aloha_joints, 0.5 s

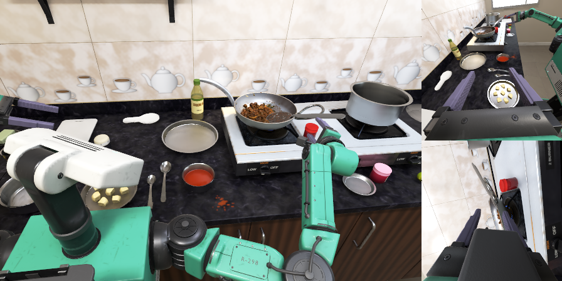R joints 85 123 -67 102 109 -32 93, 404 -640 240, 95 -21 -23, -16 30 -94, 50. L joints 81 66 -41 83 -43 88 -46, 424 171 318, 19 -90 -39, -98 -20 -1, 80. Torso joints 592. Camera -240 -209 710, 79 -10 -61, -11 -99 2
[1.406, 1.151, -0.717, 1.450, -0.753, 1.534, -0.807, 1.00, 1.488, 2.151, -1.167, 1.787, 1.900, -0.560, 1.630, 0.63, 0.592]

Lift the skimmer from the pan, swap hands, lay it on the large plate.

[1.405, 1.151, -0.716, 1.451, -0.753, 1.534, -0.807, 1.00, 1.497, 2.144, -1.388, 1.778, 1.746, -0.110, 1.439, 0.58, 0.592]
